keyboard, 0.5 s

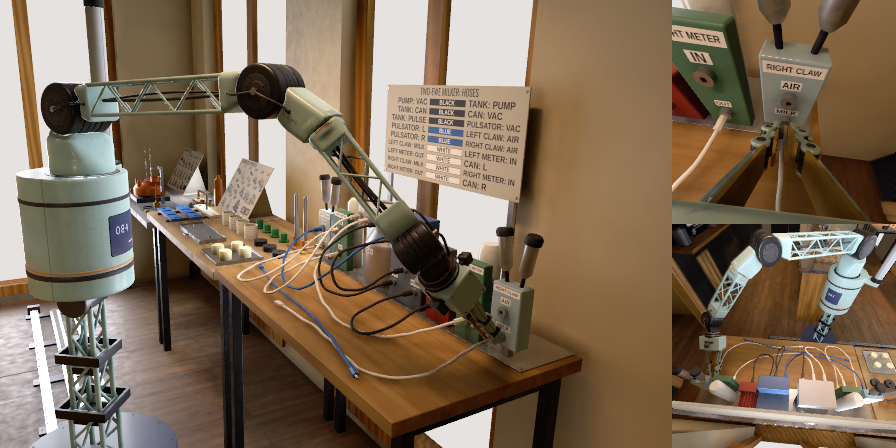R 379 558 1232, 60 71 36, 51 1 -86, 14. Base. Camera 639, 1 24 97, 100 -2 0

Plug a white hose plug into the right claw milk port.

> d4 w2 x14
